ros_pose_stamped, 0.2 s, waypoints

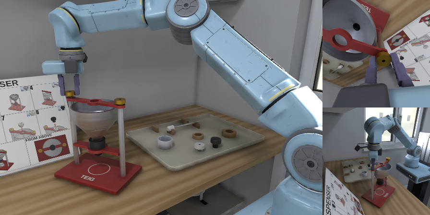R 637 264 253, 0 0 -100, 43 90 0, 28. Base. Camera -119 508 441, 77 -57 -30, -59 -81 1
pose: {position: {x: 0.6370, y: 0.2643, z: 0.2535}, orientation: {x: 0.220, y: 0.975, z: 0.000, w: 0.002}}
gripper: {position: 0.0283}
base: {forward: 0.0000, left: 0.0000, turn_left: 0.000}

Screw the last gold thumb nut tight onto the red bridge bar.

pose: {position: {x: 0.6322, y: 0.2680, z: 0.2525}, orientation: {x: 0.418, y: 0.908, z: -0.001, w: 0.002}}
gripper: {position: 0.0000}
base: {forward: 0.0000, left: 0.0001, turn_left: 0.000}
